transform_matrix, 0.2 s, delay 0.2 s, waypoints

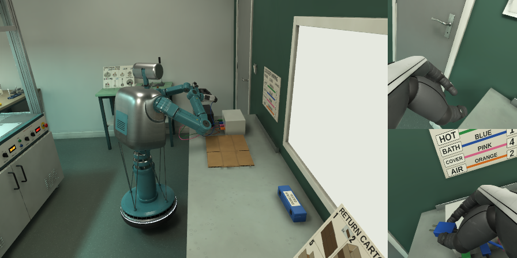R 579 -216 220, 76 37 -53, 44 -90 0, 10, tips 16 30 124, 15 64 126, 7 46 62. L 727 -14 184, 29 -79 -54, -94 -34 0, 13, tips 15 -27 125, 15 -66 125, 6 -44 74. Base. Camera -863 -1720 867, 58 71 -39, 76 -65 -5
right matrix: 0.477 0.438 0.762 0.579 0.234 -0.899 0.370 -0.216 0.847 0.001 -0.532 0.220; gripper: 0.010; thumb: 0.016 0.030 0.124; index: 0.015 0.064 0.126; middle: 0.007 0.046 0.062
left matrix: 0.182 -0.941 0.286 0.727 -0.505 -0.339 -0.794 -0.014 0.844 -0.001 -0.537 0.184; gripper: 0.013; thumb: 0.015 -0.027 0.125; index: 0.015 -0.066 0.125; middle: 0.006 -0.044 0.074
base: 0.000 0.000 0.000

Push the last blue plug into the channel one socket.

right matrix: 0.442 0.565 0.697 0.595 0.298 -0.825 0.480 -0.162 0.846 -0.005 -0.533 0.204; gripper: 0.000; thumb: 0.021 0.064 0.109; index: 0.022 0.030 0.110; middle: 0.007 0.045 0.063
left matrix: 0.172 -0.945 0.277 0.742 -0.502 -0.326 -0.801 -0.040 0.848 -0.002 -0.531 0.184; thumb: 0.015 -0.027 0.124; middle: 0.006 -0.043 0.074
base: 0.000 -0.001 0.000
